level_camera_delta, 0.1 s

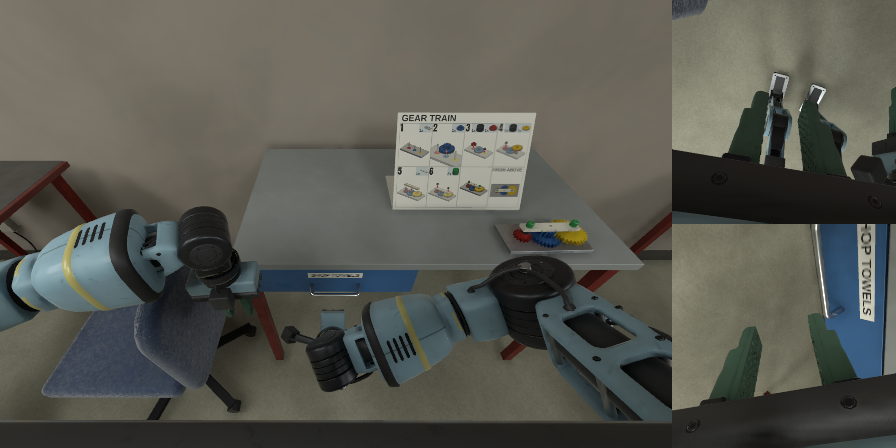R -6 639 292, 0 79 61, 0 -61 79, 40. L -191 511 272, 0 100 -1, 100 0 8, 26. Base. Head 0 45. Camera 1428, 0 71 71, 100 0 0

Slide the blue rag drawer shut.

done
